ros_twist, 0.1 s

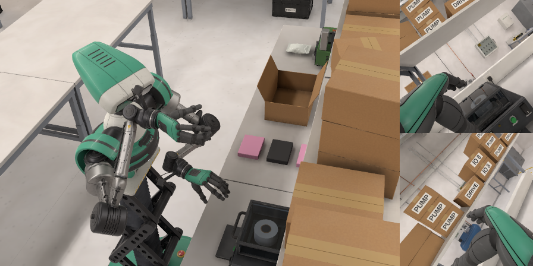R 414 -197 687, 85 53 0, 53 -85 -1, 96, tips 15 -12 123, 21 106 124, 4 106 125, -13 107 122, -28 104 102. L 400 -121 241, 64 -18 -75, -72 21 -67, 96, tips 15 12 123, 21 -101 126, 4 -106 126, -12 -107 122, -28 -104 102. Camera 820 -1192 1553, -29 70 -65, 94 33 -7

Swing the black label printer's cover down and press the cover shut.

finished: true
